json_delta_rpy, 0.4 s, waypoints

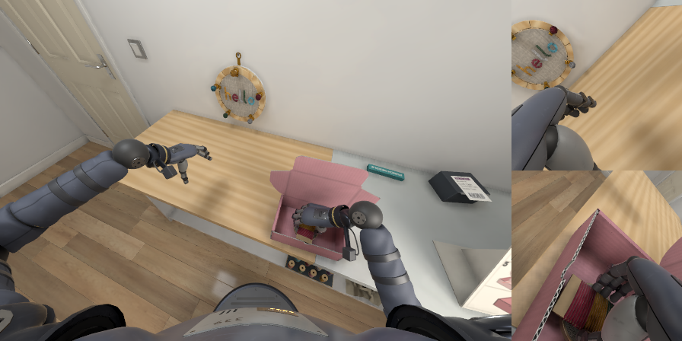R 362 -183 31, 9 -3 -100, 38 92 0, 51, tips 15 13 124, 20 79 125, 4 80 126, -12 80 122, -27 76 109. L 525 209 168, 14 -10 -98, -81 57 -17, 96, tips 15 12 123, 21 -106 124, 4 -107 125, -13 -107 121, -28 -104 102. Base. Head 0 50. Camera 127 0 632, 64 0 -77, 0 -100 0

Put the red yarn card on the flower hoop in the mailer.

{"right": {"position": {"x": -0.2, "y": -0.3, "z": -1.3}, "rotation": {"roll": 0.0, "pitch": 0.2, "yaw": 0.0}, "grip": 0.55, "thumb": {"thumb_x": 0.1, "thumb_y": -1.2, "thumb_z": 0.0}, "index": {"index_x": 1.0, "index_y": 2.1, "index_z": 0.0}, "middle": {"middle_x": 0.8, "middle_y": 2.3, "middle_z": 0.3}, "ring": {"ring_x": 0.1, "ring_y": 2.1, "ring_z": 0.0}, "little": {"little_x": 0.0, "little_y": 2.0, "little_z": 0.0}}, "left": {"position": {"x": 0.6, "y": -0.3, "z": 0.6}, "thumb": {"thumb_x": 0.1, "thumb_y": 1.6, "thumb_z": -0.5}, "index": {"index_x": -0.1, "index_y": 0.0, "index_z": 0.2}, "middle": {"middle_x": 0.1, "middle_y": 0.0, "middle_z": 0.1}, "ring": {"ring_x": 0.1, "ring_y": 0.3, "ring_z": -0.2}, "little": {"little_x": -0.1, "little_y": -0.1, "little_z": 0.1}}, "base": {"forward": 0.2, "left": 0.0, "turn_left": 0.0}, "head": {"pan": 0.1, "tilt": 0.0}}
